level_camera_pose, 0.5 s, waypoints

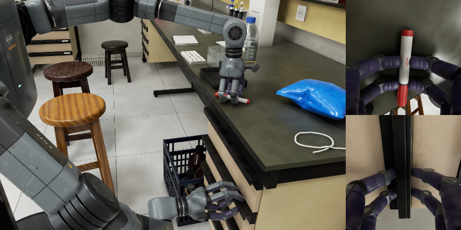R 224 718 715, 98 0 19, 0 -100 0, 19, tips 22 -17 175, 22 21 175, -22 21 175, -22 -15 176. L 230 472 983, 6 100 -3, -44 0 -90, 10, tips 22 17 154, 22 -12 154, -22 -15 154, -22 16 154. Camera 830, 0 48 88, 100 -1 0
R556680429598500519500400500019t500500500i500500500m500500500r500500500 L558618496506600497456500410010t500500500i500500500m500500500r500500500

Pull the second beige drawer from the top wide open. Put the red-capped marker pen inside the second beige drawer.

R552680428598500519500400500001t500528485i500460479m500460479r500540476 L558615496506600497456500410000t500487492i500521487m500522487r500476486
